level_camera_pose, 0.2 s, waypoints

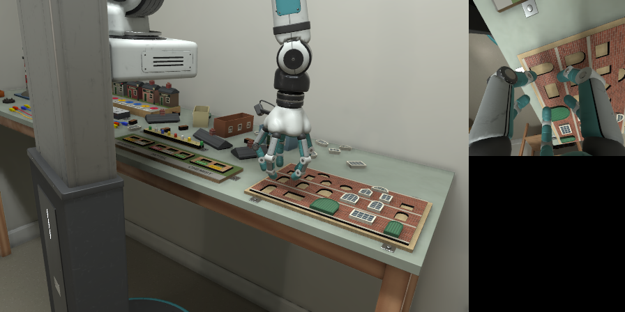R 131 320 796, 0 100 0, 96 0 -29, 65, tips 0 -41 147, 39 -13 146, 24 33 147, -24 33 146, -39 -13 146. Base. Camera 1244, 2 35 94, 100 -6 0
R533580449500600500596500471065t500500500i500500500m500500500r500500500l500500500 B500500500

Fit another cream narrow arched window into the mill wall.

R532580451500600500596500471059t500504499i497501500m498497499r502498500l503501500
